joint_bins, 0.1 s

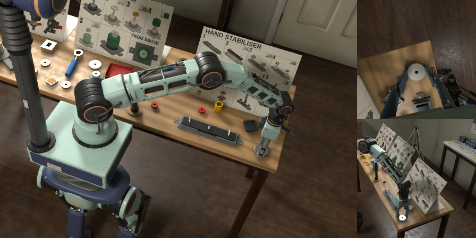R joints 56 72 -6 55 7 54 28, 368 -560 24, 0 0 -100, -100 0 0, 55. Torso joints 390. Base. Camera -749 -426 1425, 62 13 -77, 32 -94 11

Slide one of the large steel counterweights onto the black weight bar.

128 126 128 130 128 128 128 84 128 128 128 128
